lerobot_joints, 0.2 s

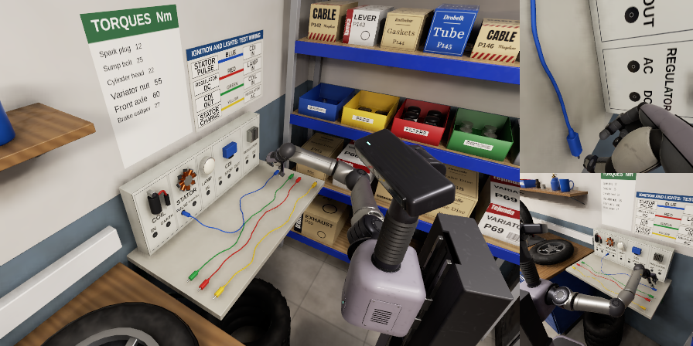R joints 117 90 73 83 -127 -67 2, 448 -617 48, -16 -53 -83, 96 -29 0, 14, tips 13 21 104, 13 58 105, 5 37 63, -8 34 55. Torso joints 658. Base. Camera 234 553 810, 20 -80 -56, -97 -25 1
{"j1.pos": 116.8, "j2.pos": 89.7, "j3.pos": 73.4, "j4.pos": 82.6, "j5.pos": -127.2, "j6.pos": -66.9, "j7.pos": 2.4, "grip.pos": 17, "thumb_x.pos": 12.7, "thumb_y.pos": 20.5, "thumb_z.pos": 104.3, "index_x.pos": 12.8, "index_y.pos": 57.8, "index_z.pos": 104.8, "middle_x.pos": 5.3, "middle_y.pos": 36.5, "middle_z.pos": 62.8, "ring_x.pos": -8.4, "ring_y.pos": 33.7, "ring_z.pos": 55.4, "t1.pos": 658.1, "forward.pos": 0.0, "left.pos": 0.0, "turn_left.pos": 0.0}

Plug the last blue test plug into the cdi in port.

{"j1.pos": 115.1, "j2.pos": 90.0, "j3.pos": 71.4, "j4.pos": 83.0, "j5.pos": -128.8, "j6.pos": -64.5, "j7.pos": 5.9, "grip.pos": 18, "thumb_x.pos": 12.7, "thumb_y.pos": 20.4, "thumb_z.pos": 104.3, "index_x.pos": 12.8, "index_y.pos": 57.7, "index_z.pos": 105.1, "middle_x.pos": 5.3, "middle_y.pos": 36.9, "middle_z.pos": 62.6, "ring_x.pos": -8.4, "ring_y.pos": 33.7, "ring_z.pos": 55.5, "t1.pos": 658.0, "forward.pos": 0.1, "left.pos": 0.2, "turn_left.pos": 0.0}
